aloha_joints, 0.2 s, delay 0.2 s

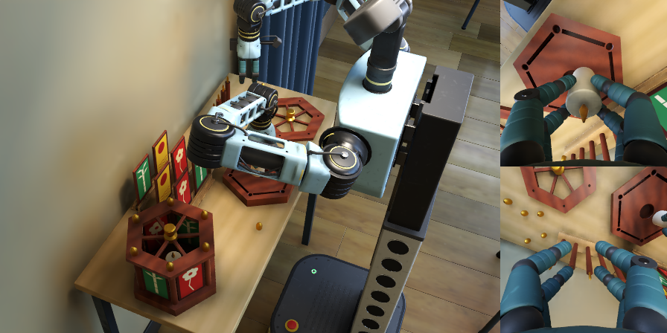R joints 110 46 -98 108 -76 92 126, 443 -162 246, 0 0 -100, -43 90 0, 28, tips 19 -22 131, 19 22 131, -19 22 131, -19 -22 131. L joints 103 21 -110 120 -87 71 144, 329 21 114, 0 1 -100, 68 74 1, 16, tips 19 16 130, 19 -16 130, -19 -16 130, -19 16 130. Torso joints 695. Base. Camera -65 1085 1285, 25 -64 -73, -92 -39 2
[1.798, 0.362, -1.922, 2.093, -1.515, 1.245, 2.513, 0.14, 0.019, 0.016, 0.130, 0.019, -0.016, 0.130, -0.019, -0.016, 0.130, -0.019, 0.016, 0.130, 1.916, 0.806, -1.711, 1.890, -1.318, 1.602, 2.193, 0.25, 0.019, -0.022, 0.131, 0.019, 0.022, 0.131, -0.019, 0.022, 0.131, -0.019, -0.022, 0.131, 0.695, 0.000, 0.000, 0.000]

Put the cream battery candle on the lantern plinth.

[1.752, 0.260, -1.930, 2.023, -1.547, 1.216, 2.492, 0.01, 0.018, -0.001, 0.122, 0.019, 0.011, 0.116, -0.019, 0.011, 0.115, -0.019, -0.012, 0.115, 1.916, 0.807, -1.710, 1.891, -1.318, 1.601, 2.192, 0.25, 0.019, -0.022, 0.131, 0.019, 0.022, 0.131, -0.019, 0.022, 0.131, -0.019, -0.022, 0.131, 0.695, 0.000, 0.000, 0.000]
